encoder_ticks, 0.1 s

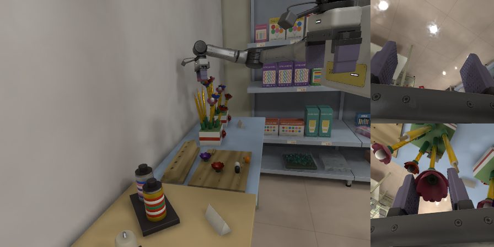R joints 71 61 -51 69 89 -106 -10, 550 -523 356, 0 27 -96, 29 -92 -26, 43. L joints 112 73 -83 131 113 -106 61, 342 327 466, 0 0 -100, 0 -100 0, 94. Torso joints 405. Base. Camera 644 832 525, 2 -95 -30, -100 1 -9
2854,2746,1469,2837,3063,843,1937,43,3318,2881,1098,3533,3336,841,2743,94,405,0,0,2048

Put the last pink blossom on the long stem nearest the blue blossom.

2867,2742,1470,2750,3044,833,1851,42,3319,2881,1098,3533,3336,840,2742,94,405,0,0,2048
